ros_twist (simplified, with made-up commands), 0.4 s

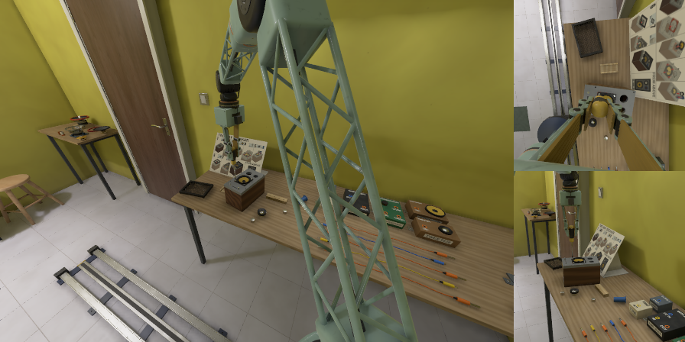R 852 -35 315, 0 0 -100, 48 -88 0, 30. Base. Head -24 32. Camera 62 174 722, 77 -34 -54, -40 -92 0

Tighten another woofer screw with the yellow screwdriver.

twist: {linear: {x: -0.005, y: 0.005, z: 0.000}, angular: {x: 0.00, y: 0.00, z: 1.52}}
gripper: {position: 0.022}
cmd_vel: {linear: {x: 0.000, y: 0.000}, angular: {z: 0.000}}
head: {pan: 0.00, tilt: 0.00}
